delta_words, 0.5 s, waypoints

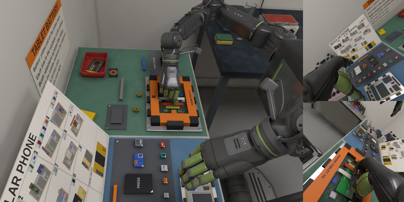R 126 687 675, 0 100 0, 3 0 -100, 0, tips 18 40 106, 20 50 107, 6 44 68, -10 40 61, -21 40 55. L 157 463 244, 0 100 0, 100 0 3, 96, tips 15 12 123, 21 -106 124, 4 -106 125, -13 -107 122, -28 -104 102. Base. Camera 710, 5 73 69, 100 -7 0

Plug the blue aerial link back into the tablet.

R left 21 up 43 away 47 cw 16 open 7t500492501i497513501m500500506r500501505l500500503 L right 0 tipaway 0
